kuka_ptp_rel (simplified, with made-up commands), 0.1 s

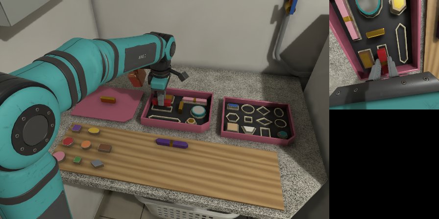R joints 16 3 109 0 68 -100, 639 -168 54, 0 0 -100, -99 11 0, 19. Camera -86 -274 678, 73 10 -68, 11 -99 -2

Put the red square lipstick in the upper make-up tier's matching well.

PTP_REL {A1 -0.03, A2 0.11, A3 0.33, A4 0.00, A5 -0.44, A6 0.02}
GRIP(11.4)
